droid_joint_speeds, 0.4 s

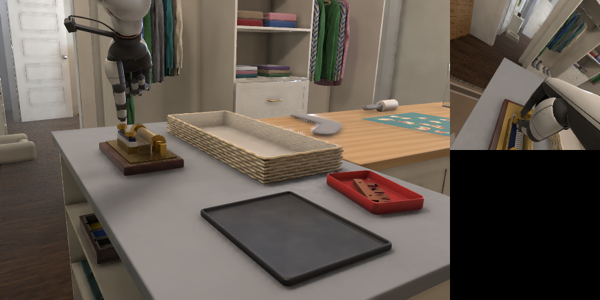R joints 6 18 82 11 62 -66, 719 29 118, 0 0 -100, 85 53 0, 1, tips 21 50 176, 22 84 178, 9 61 102, -14 57 91, -30 55 82. Torso joints 369. Camera -135 -503 287, 92 28 -26, 29 -96 2

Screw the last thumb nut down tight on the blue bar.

[0.00, 0.00, 0.01, 0.00, 0.00, 0.00, 0.88, 0.001, -0.026, -0.001, 0.000, 0.027, 0.000, 0.000, 0.000, 0.000, 0.000, 0.000, 0.000, 0.000, 0.000, 0.000, 0.000]
